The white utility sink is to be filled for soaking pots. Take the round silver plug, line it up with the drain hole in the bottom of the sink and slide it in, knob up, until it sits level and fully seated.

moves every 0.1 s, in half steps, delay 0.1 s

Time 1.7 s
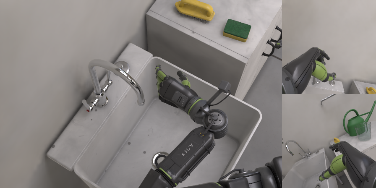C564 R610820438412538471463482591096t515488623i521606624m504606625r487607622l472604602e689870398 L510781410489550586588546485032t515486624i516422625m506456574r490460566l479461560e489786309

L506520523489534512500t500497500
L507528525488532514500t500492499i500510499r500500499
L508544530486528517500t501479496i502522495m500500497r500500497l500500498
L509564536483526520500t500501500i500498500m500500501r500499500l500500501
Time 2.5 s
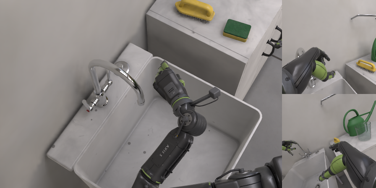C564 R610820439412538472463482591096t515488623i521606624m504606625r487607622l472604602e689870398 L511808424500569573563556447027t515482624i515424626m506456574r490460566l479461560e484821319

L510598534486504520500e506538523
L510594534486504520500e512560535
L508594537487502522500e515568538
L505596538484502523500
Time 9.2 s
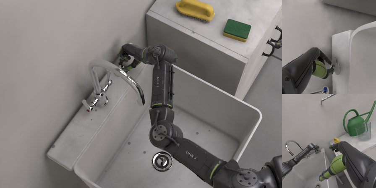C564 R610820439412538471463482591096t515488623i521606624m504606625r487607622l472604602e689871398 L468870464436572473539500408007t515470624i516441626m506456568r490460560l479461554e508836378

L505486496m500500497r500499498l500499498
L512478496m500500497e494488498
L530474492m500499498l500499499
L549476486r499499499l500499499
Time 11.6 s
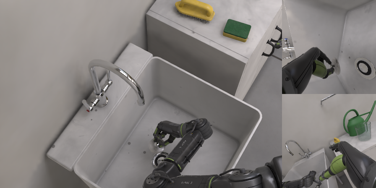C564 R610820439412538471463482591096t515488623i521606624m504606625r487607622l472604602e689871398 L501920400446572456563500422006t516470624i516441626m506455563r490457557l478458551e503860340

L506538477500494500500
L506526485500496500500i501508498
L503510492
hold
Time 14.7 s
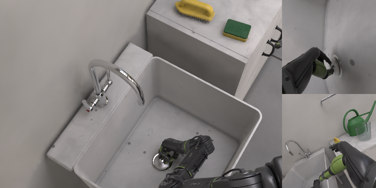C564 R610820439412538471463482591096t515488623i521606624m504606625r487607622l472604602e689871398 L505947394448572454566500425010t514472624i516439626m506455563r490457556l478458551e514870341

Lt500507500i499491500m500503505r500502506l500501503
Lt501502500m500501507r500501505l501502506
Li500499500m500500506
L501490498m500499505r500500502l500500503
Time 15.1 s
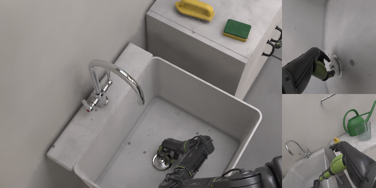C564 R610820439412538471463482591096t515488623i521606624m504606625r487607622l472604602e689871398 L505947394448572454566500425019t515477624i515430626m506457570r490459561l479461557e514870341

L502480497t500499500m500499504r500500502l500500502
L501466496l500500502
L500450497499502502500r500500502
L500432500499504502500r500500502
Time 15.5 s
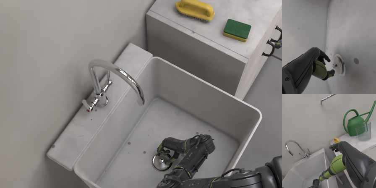C564 R610820439412538471463482591096t515488623i521606624m504606625r487607622l472604602e689871398 L505940394448572455566500425018t515477624i515430625m507457574r490459564l479461559e510868340

L502418501500506500500
L502408501500512500500r500501501
L502402501500516500500r500501501e458454490
L500402503498518499500e459452493
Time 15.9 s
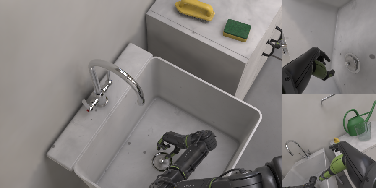C564 R610820439412538471463482591096t515488623i521606624m504606625r487607622l472604602e689870398 L505922395444573460559501419018t515476624i515430625m507457574r490460566l479460559e502860337

L500402503498518499500e461452493
L500402503499518502500
L500402503499518502500
L500412503500518500500
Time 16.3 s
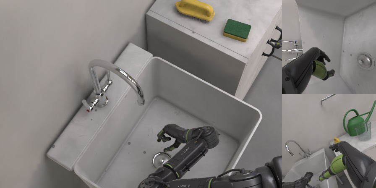C564 R610820439412538471463482591096t515488623i521606624m504606625r487607622l472604602e689871398 L505901397439572468547500412018t515476624i515430625m507457574r490460566l479460559e495850335

L500428503500514500500
L500444503500510500500
L502458501500508500500
L503476500
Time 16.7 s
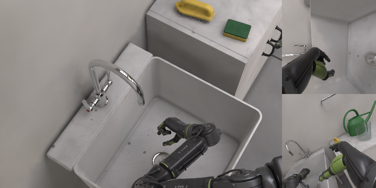C564 R610820439412538471463482591096t515488623i521606624m504606625r487607622l472604602e689871398 L505888398437573473539500408018t515476624i515430625m507457574r490460566l479460559e491844334

hold
hold
hold
hold
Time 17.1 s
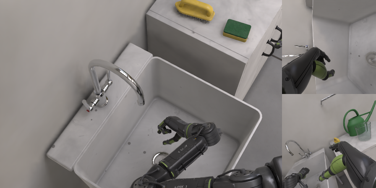C564 R610820439412538471463482591096t515488623i521606624m504606625r487607622l472604602e689871398 L505887398437573474539500408018t515476624i515430625m507457574r490460566l479460559e491844334

hold
hold
hold
hold
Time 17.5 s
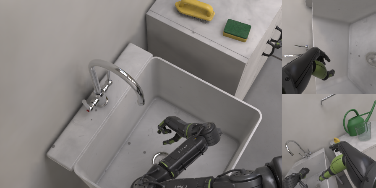C564 R610820439412538471463482591096t515488623i521606624m504606625r487607622l472604602e689871398 L505887398437573474539500408018t515476624i515430625m507457574r490460566l479460559e491844334

hold
hold
hold
hold
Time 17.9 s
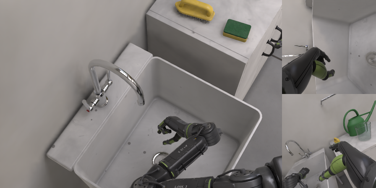C564 R610820439412538471463482591096t515488623i521606624m504606625r487607622l472604602e689871398 L505887398437573474539500408018t515476624i515430625m507457574r490460566l479460559e491844334

done
